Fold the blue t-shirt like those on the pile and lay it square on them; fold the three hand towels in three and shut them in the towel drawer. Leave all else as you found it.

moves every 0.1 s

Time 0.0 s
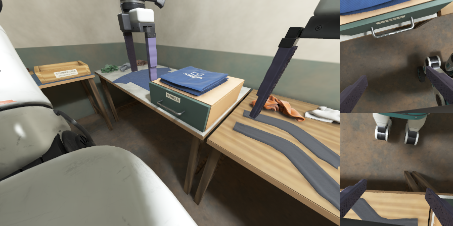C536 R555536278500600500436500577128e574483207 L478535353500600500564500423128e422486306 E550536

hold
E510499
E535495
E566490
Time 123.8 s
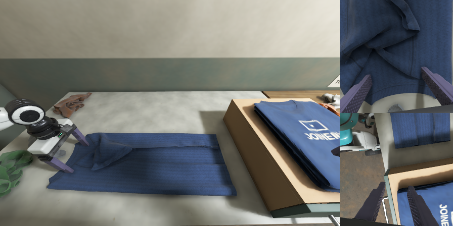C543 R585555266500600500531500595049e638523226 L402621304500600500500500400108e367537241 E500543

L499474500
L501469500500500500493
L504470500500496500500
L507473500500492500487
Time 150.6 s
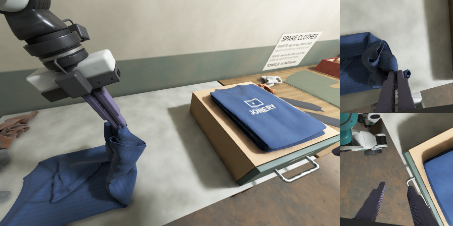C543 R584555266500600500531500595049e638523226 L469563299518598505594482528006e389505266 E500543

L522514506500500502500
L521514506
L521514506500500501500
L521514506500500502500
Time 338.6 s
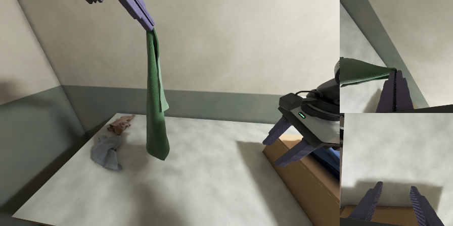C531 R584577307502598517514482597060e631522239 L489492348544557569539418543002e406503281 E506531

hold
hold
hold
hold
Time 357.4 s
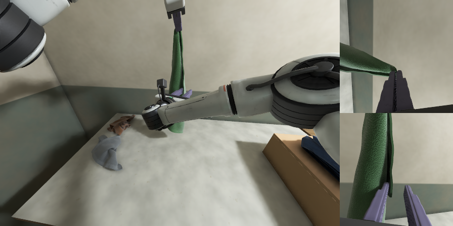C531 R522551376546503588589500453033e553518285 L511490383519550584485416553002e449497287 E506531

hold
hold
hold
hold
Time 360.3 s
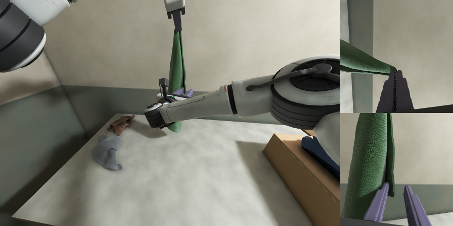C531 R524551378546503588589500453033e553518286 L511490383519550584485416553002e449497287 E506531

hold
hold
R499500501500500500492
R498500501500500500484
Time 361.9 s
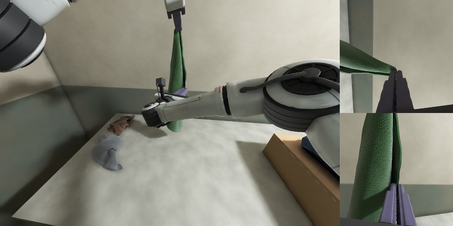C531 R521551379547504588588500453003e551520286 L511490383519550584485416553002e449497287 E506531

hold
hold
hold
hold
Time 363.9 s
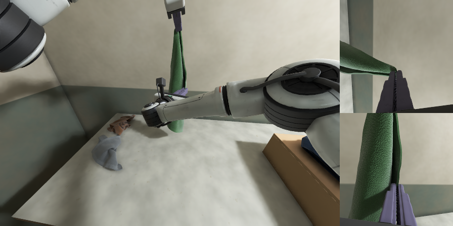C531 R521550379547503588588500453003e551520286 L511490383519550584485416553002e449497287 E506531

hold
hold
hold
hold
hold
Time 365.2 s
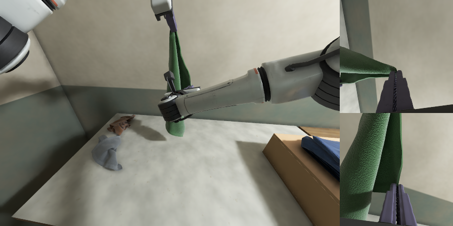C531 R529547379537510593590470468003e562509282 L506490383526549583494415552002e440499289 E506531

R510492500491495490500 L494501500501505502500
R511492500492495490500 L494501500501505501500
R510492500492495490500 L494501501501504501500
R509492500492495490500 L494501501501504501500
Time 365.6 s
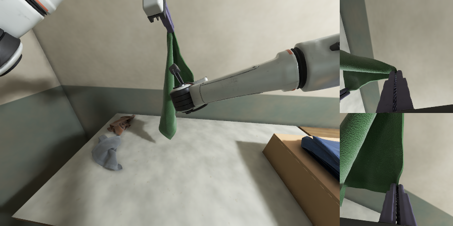C531 R533543379531517593586453480003e569503278 L504491384531548582499414551002e435501290 E506531

R510490500492495490500 L495501501501505502500
R510490500492495489500 L494502501501505502500
R509491500492494489500 L495502501501505501500e491501500
R509490500492494490500 L495502501501504501500
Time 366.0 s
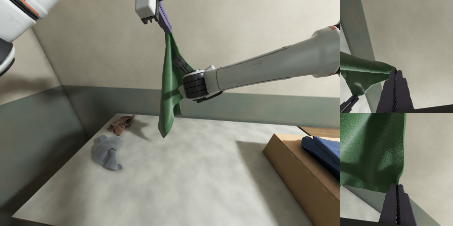C531 R537539379527524593578437494003e575498273 L501491384536548580505413550002e431502290 E506531

R509489500493494490500 L495502500500504501500
R509489500494493490500 L495502500500504499500
R509489500495492490500 L495503501500503498500
R509487501495492489500 L496505502501503499500
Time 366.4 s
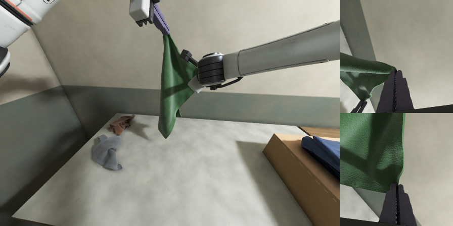C531 R541534379520528594567426508003e581494268 L499493384540547578506413549002e427504290 E506531

R509487501495492489500 L496505502501503499500
R508485501495492490500e516499492 L496506502500503498500
R509485501495493490500e515500493 L495507503500503498500
R509485502495492489500 L496508503500504498500
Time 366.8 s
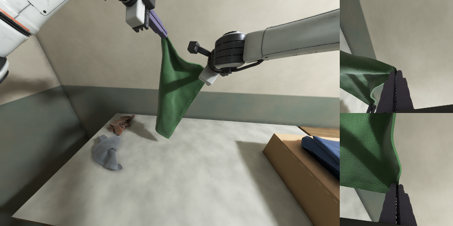C531 R545527379515533593552417521003e587492264 L497496385545546577507413548002e423508291 E506531

R508483502495492489500 L496509503500503498500
R508483502495492489500 L496508503501503498500
R508483501496492489500 L497509504501503499500
R508482502496492490500 L497510504500503499500
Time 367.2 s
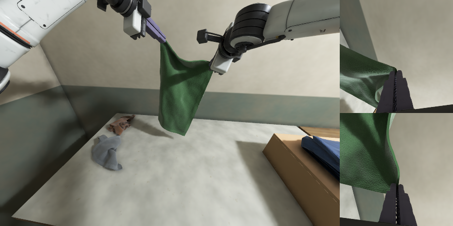C531 R549520380509538592535412533003e591490260 L496500387550544575507412547002e419512293 E506531

R508481502495492490500 L497511504500503498500
R508481502495492489500 L497511504500503498500
R507481502495492489500 L497511504501504498500
R508481503495493489500 L497511504501503498500
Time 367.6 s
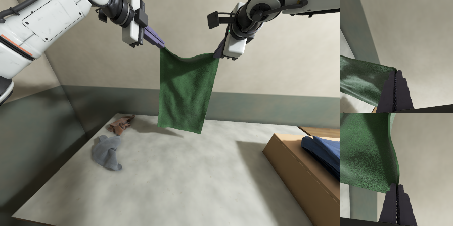C531 R553511381504544590516411543003e592490259 L494505389555542572506412546002e415517294 E506531

R507484503496494491500 L497509504500502499500
R504488502498495494500 L499506503500502499500
R503494500499498496500 L500503501
L500501500
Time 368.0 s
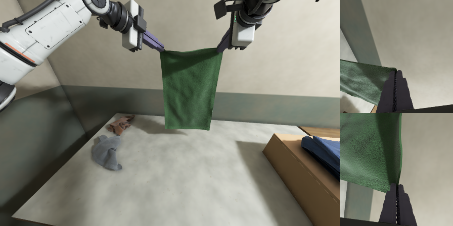C531 R554507382503547588506412547003e592490260 L494507390557541571506412546002e414520294 E506531

hold
hold
hold
hold
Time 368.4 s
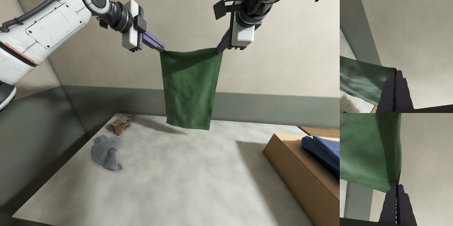C531 R554507382503547588506412547003e592490260 L494507390557541571506412546002e414520294 E506531

hold
hold
hold
hold
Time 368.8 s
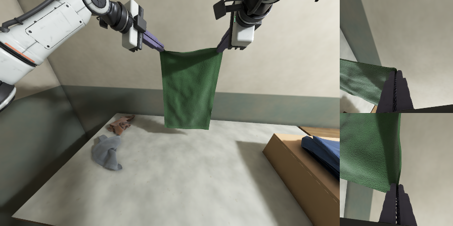C531 R554507382503547588506412546003e592490260 L494507390557541571506412546002e414520294 E506531

hold
hold
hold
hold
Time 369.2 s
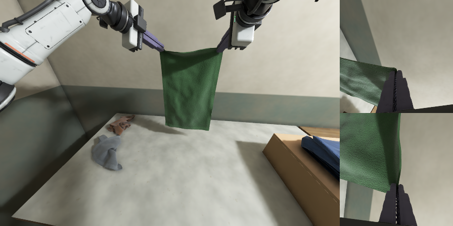C531 R554507382503547588506412546003e592490260 L494507390557541571506412546002e414520294 E506531

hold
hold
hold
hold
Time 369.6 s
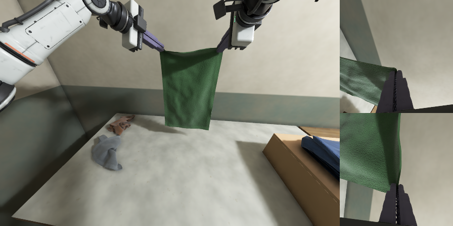C531 R554507382503547588506412546003e592490260 L494507390557541571506412546002e414520294 E506531

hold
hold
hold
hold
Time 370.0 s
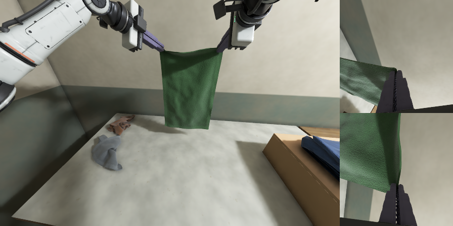C531 R554507382503547588506412546003e592490260 L494507390557541571506412546002e414520294 E506531

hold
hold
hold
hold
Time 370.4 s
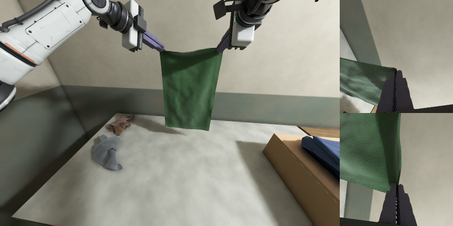C531 R554507382503547588506412546003e592490260 L494507390557541571506412546002e414520294 E506531

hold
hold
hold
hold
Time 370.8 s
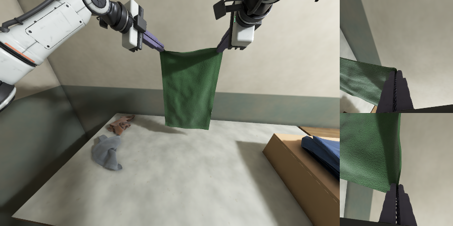C531 R554507382503547588506412546003e592490260 L494507390557541571506412546002e414520294 E506531

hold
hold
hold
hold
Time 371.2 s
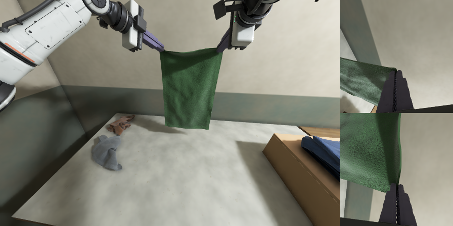C531 R554507382503547588506412546003e592490260 L494507390557541571506412546002e414520294 E506531

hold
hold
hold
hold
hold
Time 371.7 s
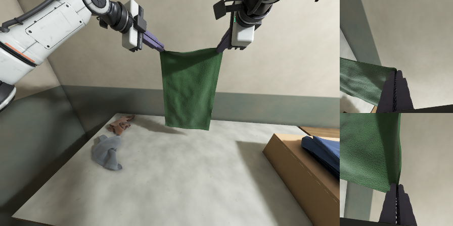C531 R554507382503547588506412546003e592490260 L494507390557541571506412546002e414520294 E506531

R501506506 L500506506
R502513512 L501513512
R503521515e498506508 L501521516
R503525514e499506508 L501526515
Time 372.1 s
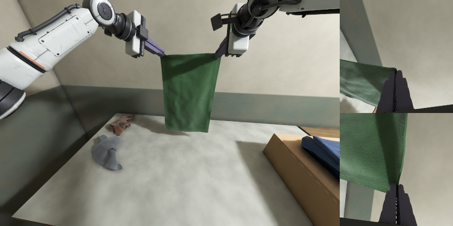C531 R555512386504547588506412547003e591492262 L494512394557541571506412547002e415523295 E506531

R501526510e501507507 L501526510
R501525505e503506504 L500525505
R500524497498500500500e505504500 L499524497498500501500
R499522489495500501500e506501497 L498522489495500501500
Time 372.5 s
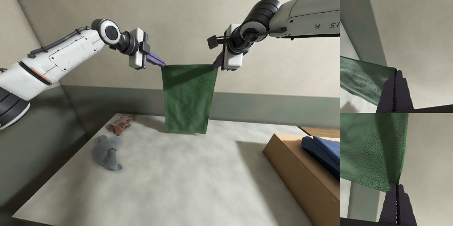C531 R555525387503548587507413548003e592495264 L494525396557543570506413548002e413528296 E506531

R498521480494500501500 L497521480494500501500
R497520473494500501500 L496521474494500501500e480503491
R496519471494500500500 L496519471494501501500e480502490
R496518471494500500500 L496517471494501501500e482503491
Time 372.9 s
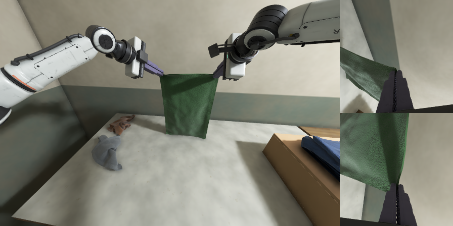C531 R554534376503556583507417555003e596493260 L492534385556549566507417555002e405530293 E506531

R497517472493500501500 L497517472493500501500e485503492
R497515473492500501500 L497516473493500501500e487500492
R496514473492500501500 L497515473492501502500
R496513472493500501500 L496513472492501501500
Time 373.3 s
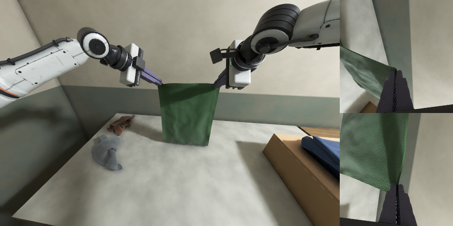C531 R552540364502564577509423564003e600492256 L491541372555557561509424564002e399531289 E506531

R496513471492500501500 L496512471493500501500
R497512471492500501500 L496512470493500501500
R497512471492500501500 L496511471492500501500
R496512471493500501500e504497490 L496512471492500501500
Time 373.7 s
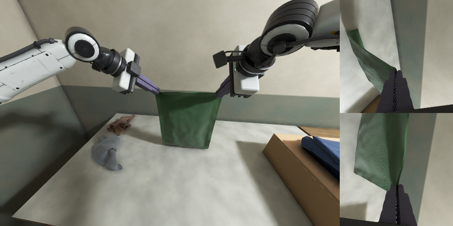C531 R551546351500572569510431572003e603492252 L489546359555564554509431572002e394531286 E506531

R496512471493500501500e503496490 L497512471493500502500
R496513470492500501500 L496512471493501502500
R496513471492500501500 L496513471492501501500
R496514472491500501500 L496515472491500501500e493498493
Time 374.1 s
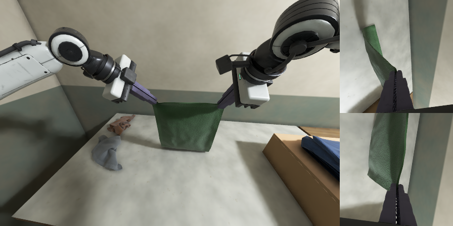C531 R549552338499579561511439579003e605491248 L487552346554570547511439579002e390532282 E506531

R496515472491500501500 L497515472491500501500
R497515472491500501500 L496514472491500501500
R497514472491500501500 L496515472491500502500
R497515472491500501500 L496515472490500502500
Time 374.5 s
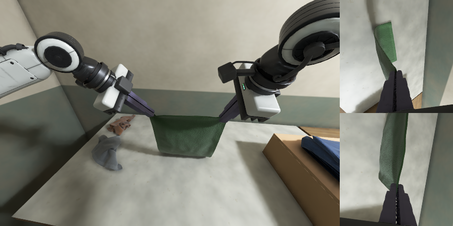C531 R547558325498587550512450586003e608492246 L486558334552577537511450586002e387532279 E506531

R496515472491500501500e502500497 L497516472490500501500
R496515472490500501500e501500498 L497516472491501501500
R496516472491500501500e502501499 L496516472491501501500
R497516474491500501500e503502499 L496515474491500502500
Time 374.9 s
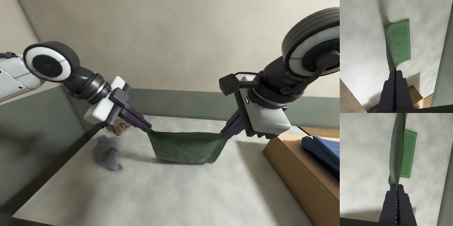C531 R545565313496592538512463592003e609492245 L484565321551582526512463592002e384534277 E506531

R498512479493500501500 L497512479493500502500
R498509484495500501500 L498509484495500501500
R499505492497500500500 L499505492497500500500
hold
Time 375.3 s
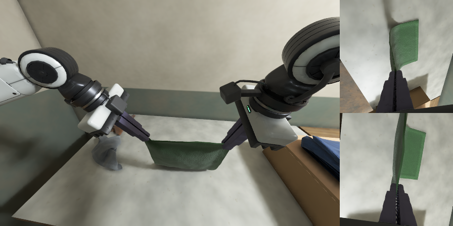C531 R545568307496595532513469594003e610493245 L483568316550584521513469594002e383535276 E506531

R500500500499500500500
hold
hold
hold
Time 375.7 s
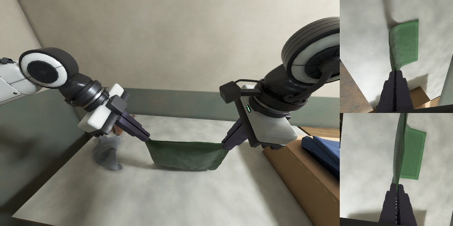C531 R545568307495595531513469594003e610493245 L483568316550584521513469594002e383535276 E506531

hold
E499501
E495514
E487538
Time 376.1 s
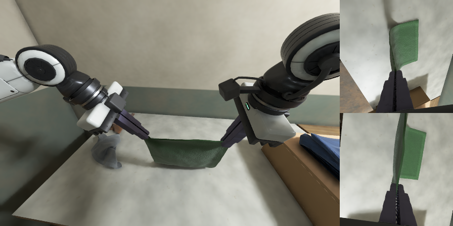C533 R544568308495595532512469594003e609492246 L482568316550584522511469594002e382534274 E505533

E480560
E478566
E484549
hold
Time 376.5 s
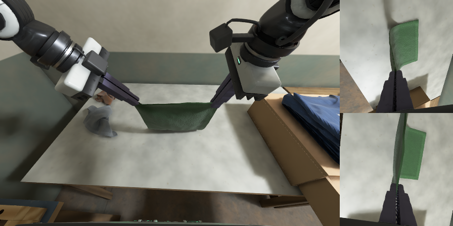C547 R537561313493595531504469595003e607486257 L475561316548584526504469595002e378528266 E500547

hold
hold
hold
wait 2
R500505496499500500500 L500505496498500500500
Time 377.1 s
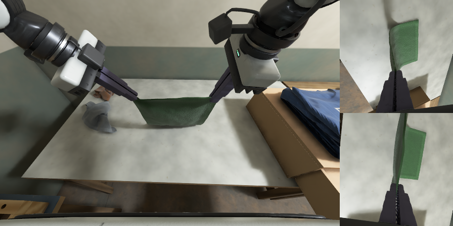C549 R536561314492595531503469595003e607485258 L474561316548584526503469595002e378527266 E500549

R499510492497500500500 L500511491497500500500
R499516488495500500500 L499517487496500500500
R500521484494500500500 L499521485494500500500
R500524483494500500500 L499523484494500500500
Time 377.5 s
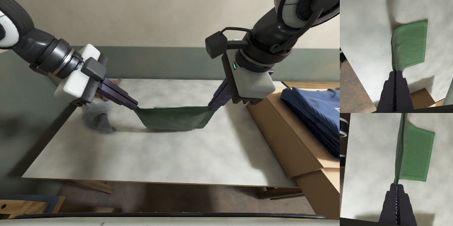C549 R536566309492596526503474597003e607487260 L474567312548585522503474596002e377530264 E500549

R500524484494500501500 L500523484494500501500
R500524484494500501500e499504506 L500523484494500501500e497504496
R500523484494500500500e498503506 L500524484493500500500
R499523484494500500500e498506508 L499524484494500500500
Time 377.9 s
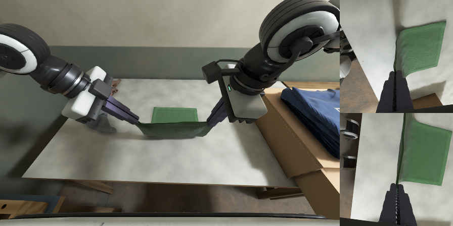C549 R536579301492598516503484599003e607489263 L474579304547587513503484599002e375533262 E500549

R499524485494500500500e498507509 L499524485494500500500
R500524486494500500500e498507510 L499524486494500500500
R500524486494500500500e498507510 L499523486494501500500
R499524485494500500500e499508511 L499524486494500501500
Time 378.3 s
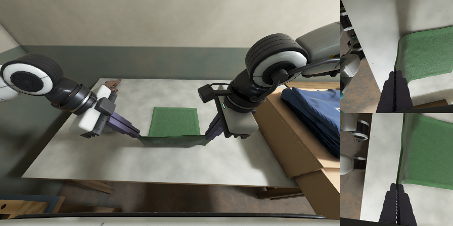C549 R535589295492599507503493600003e606492267 L473589297547588505503493600002e374536261 E500549

R500523486495500500500e501514513 L499524487495500501500
R500519490496500500500e504515511 L500519489496500500500
R500514493497500501500e503513507 L500513492497500500500
R500507496498500500500e502508504 L499507496498500500500
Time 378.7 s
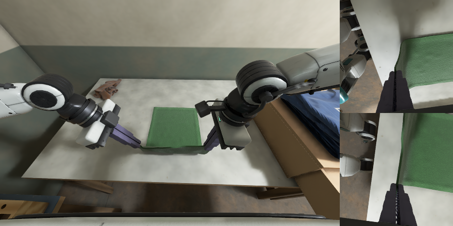C549 R535598290491600501503499600003e607498272 L473598292547588499503499600002e374539260 E500549

Re500503502 L500502499
hold
hold
hold
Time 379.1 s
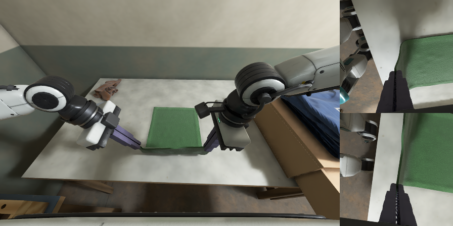C549 R535598290492600500503500600003e607499272 L473598292547588499503500600002e374539260 E500549

hold
hold
R500500494 L500500494
R501500487 L501500488
R501500485 L501500485
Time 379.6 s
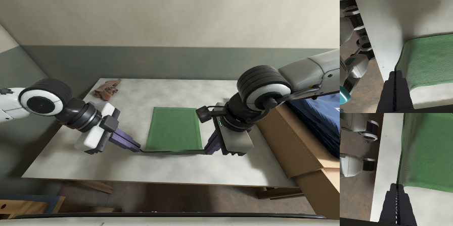C549 R536598286492600501503500600003e607498272 L474598289547588499503500600002e373539259 E500549

R501500485 L501500485
R501500486 L501500485
R501500487 L501500486
R501500491 L500500492
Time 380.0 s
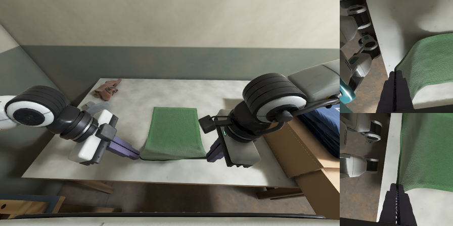C549 R536598280492600501503500600003e608498270 L474598282547588499503500600002e372539257 E500549

hold
hold
L500500500
hold
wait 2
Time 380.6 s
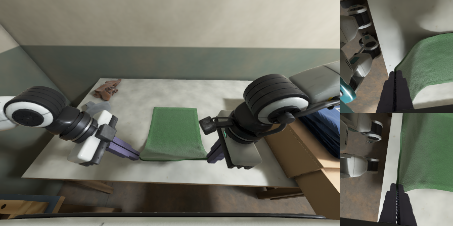C549 R536598280492600500503500600003e608498270 L474598282547588499503500600002e372539256 E500549

R500503503498500500500 L500503503499500500500
R501506507497500500500 L501507506497500500500
R502510511496500500500 L501510510495500500500
R502512513495500501500 L502512513494500501500
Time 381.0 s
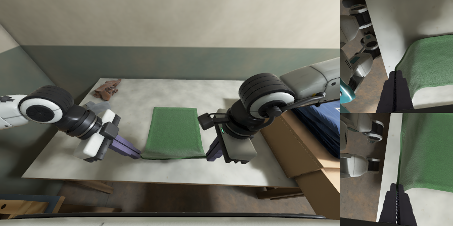C549 R536601283492600496503504600003e608500272 L474601285547588495503504600002e373541259 E500549

R501513514493500501500e502521512 L502513514493500501500
R501513514492500500500e500523514 L501513514493500500500
R501513514492500500500e496517513 L500513514492500500500
R500512514492500500500 L500512514492500500500
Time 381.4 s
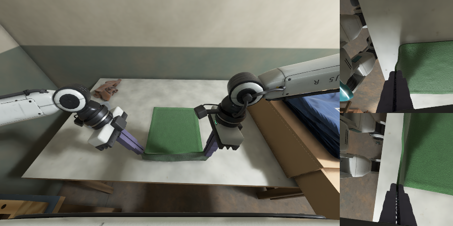C549 R537607289491598484503516599003e608509278 L475607291547587484504516599002e378544265 E500549

R500512514492500500500 L501512514492499501500
R501512514491500500500 L501512515491499501500
R501512514491500501500 L500512515491500500500
R501512514492500501500 L500512514491500500500
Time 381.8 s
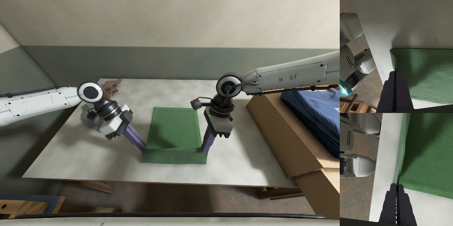C549 R537613295490595471503530595003e604516283 L475613297546584472503530595002e383547272 E500549

R501512514492500500500 L501512514492500501500
R501513514492500500500 L501513513492500501500
R500513514492500500500 L500513513492500500500
R500513514492500500500 L500513514492500500500e517505514
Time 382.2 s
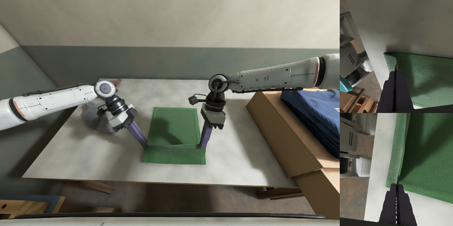C549 R537618301490590458503542591003e598524289 L475618303546580461503542591002e391551279 E500549

R501513514493500500500 L501513514493500501500
R502513514493500500500 L501513514493500501500
R501513514492500500500 L500513513492500501500
R500513513493500500500 L500513513492500500500
